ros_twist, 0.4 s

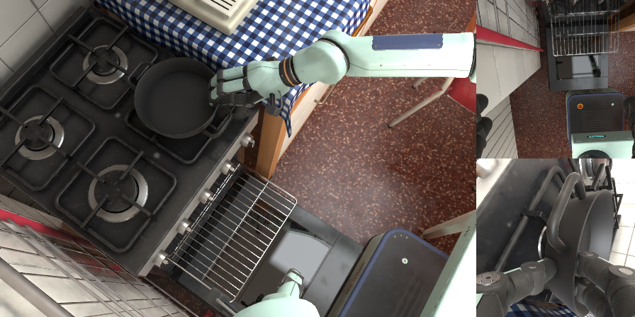R 878 -44 887, 66 44 -61, 51 34 79, 2, tips 0 -11 176, 15 13 178, -15 14 178. L 542 318 1088, 0 0 -100, 0 -100 0, 152, tips 0 92 177, 15 -91 178, -15 -91 178. Camera 600 296 1732, 18 -27 -95, -83 -56 0

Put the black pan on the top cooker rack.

right_twist: {linear: {x: -0.030, y: 0.000, z: 0.068}, angular: {x: 0.09, y: -0.13, z: 0.01}}
right_gripper: {position: 0.000}
right_thumb: {thumb_x: 0.000, thumb_y: 0.000, thumb_z: 0.000}
right_index: {index_x: 0.000, index_y: -0.002, index_z: 0.000}
right_middle: {middle_x: 0.000, middle_y: -0.002, middle_z: -0.001}
left_twist: {linear: {x: 0.000, y: 0.000, z: 0.000}, angular: {x: 0.00, y: 0.00, z: 0.00}}
left_gripper: {position: 0.152}
left_thumb: {thumb_x: 0.000, thumb_y: 0.000, thumb_z: 0.000}
left_index: {index_x: 0.000, index_y: 0.000, index_z: 0.000}
left_middle: {middle_x: 0.000, middle_y: 0.000, middle_z: 0.000}
